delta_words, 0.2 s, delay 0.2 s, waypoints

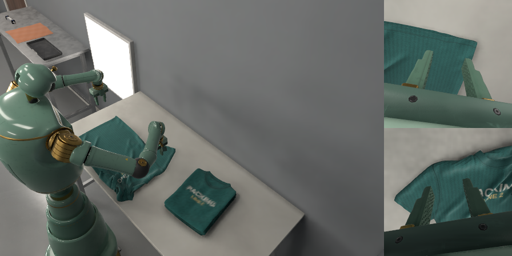R -125 1307 1164, 1 100 0, -72 1 -70, 44. L -545 1310 1631, -1 100 1, 72 0 70, 45. Base. Camera 1496, 4 68 73, 100 -5 0

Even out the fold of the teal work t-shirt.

R down 39 tipaway 0 L down 39 away 1 B500499500
